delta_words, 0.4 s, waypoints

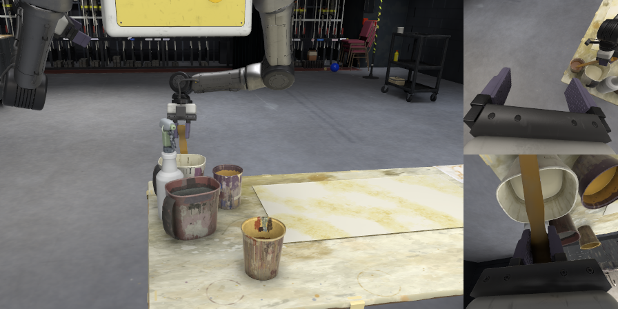R -163 417 1288, 0 94 -33, 100 0 1, 26. L -501 100 1379, 59 50 63, 52 36 -77, 94. Base. Camera 665, 1 35 94, 100 -2 0

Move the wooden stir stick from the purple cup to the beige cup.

R left 1 down 11 away 4 tipaway 0 close 26 L right 0 B500500500
